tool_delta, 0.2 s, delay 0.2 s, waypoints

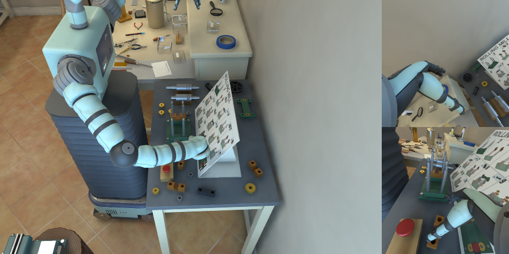R -33 1024 771, -50 86 11, 38 10 92, 81, tips 12 -10 103, 18 90 104, 3 89 106. L -18 598 1209, 0 100 0, -99 0 -13, 81, tips 13 10 103, 18 -89 104, 3 -90 105. Base. Camera 1113, 0 75 66, 100 0 0

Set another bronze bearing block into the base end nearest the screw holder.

R485484524499498479499t500500500i500501500m500499500 L499499500499500501500 B500500500
